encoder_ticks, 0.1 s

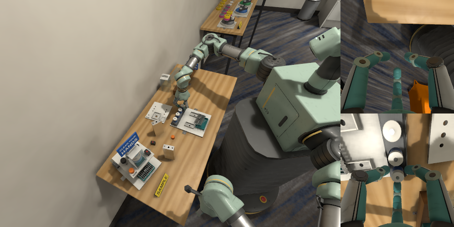R joints 88 61 -105 110 -123 88 -88, 443 -334 58, 0 0 -100, 39 -92 0, 34, tips 0 -25 147, 22 12 146, -22 13 147. L joints 90 57 -92 120 -125 107 -61, 419 273 141, 0 0 -100, 0 -100 0, 34, tips 0 25 147, 22 -12 147, -22 -13 147. Torso joints 305. Base. Camera 527 361 884, 0 -61 -79, -99 9 -7
3044,2737,858,3295,649,3053,1042,34,0,-25,147,22,12,146,-22,13,147,3071,2698,1000,3417,623,3264,1356,34,0,25,147,22,-12,147,-22,-13,147,305,0,0,2048

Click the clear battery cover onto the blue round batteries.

3061,2741,860,3302,654,3071,1036,35,0,-25,147,22,13,146,-21,13,147,3071,2698,1000,3417,623,3264,1356,34,0,25,147,22,-12,147,-22,-13,147,305,0,0,2048
